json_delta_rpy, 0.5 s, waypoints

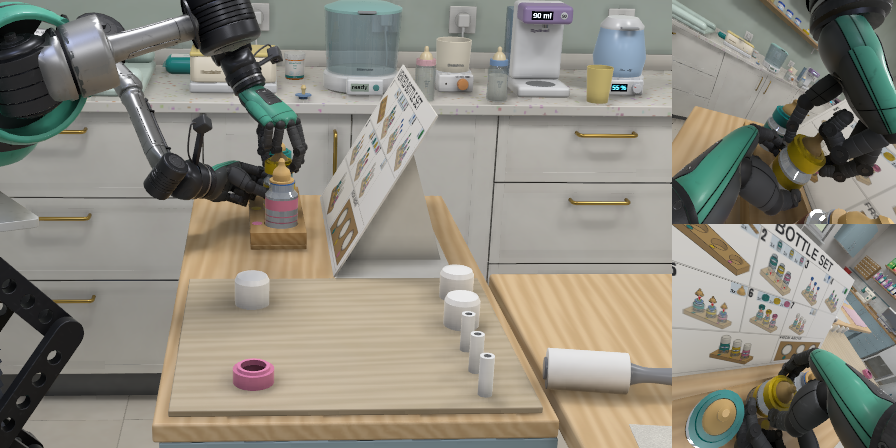R 520 -117 116, 1 1 -100, 26 -96 0, 45, tips 15 18 124, 23 77 125, 6 78 125, -10 43 56, -22 42 51. L 515 -113 65, 80 -48 -36, -52 -86 0, 49, tips 14 -13 124, 24 -77 125, 6 -77 125, -10 -43 56, -22 -41 51. Base. Camera -542 -1703 642, 57 76 -32, 80 -59 2

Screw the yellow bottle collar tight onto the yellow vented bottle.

{"right": {"position": {"x": -0.4, "y": 0.5, "z": -2.0}, "rotation": {"roll": -0.1, "pitch": 0.7, "yaw": -24.8}, "grip": 0.31, "thumb": {"thumb_x": 2.6, "thumb_y": 21.9, "thumb_z": -4.8}, "index": {"index_x": -1.2, "index_y": -10.5, "index_z": -1.8}, "middle": {"middle_x": 0.1, "middle_y": -9.9, "middle_z": -2.0}, "ring": {"ring_x": 0.6, "ring_y": -1.2, "ring_z": 0.2}, "little": {"little_x": 0.6, "little_y": -0.4, "little_z": 0.3}}, "left": {"position": {"x": 0.0, "y": -0.3, "z": -0.1}, "rotation": {"roll": -0.4, "pitch": 0.2, "yaw": 0.1}, "grip": 0.37, "thumb": {"thumb_x": 1.7, "thumb_y": -27.2, "thumb_z": -5.0}, "index": {"index_x": -1.6, "index_y": 13.6, "index_z": -1.9}, "middle": {"middle_x": -0.4, "middle_y": 13.8, "middle_z": -3.7}, "ring": {"ring_x": -0.3, "ring_y": 0.6, "ring_z": 0.1}, "little": {"little_x": 0.7, "little_y": 0.8, "little_z": 0.8}}, "base": {"forward": -0.1, "left": 0.1, "turn_left": 0.0}}
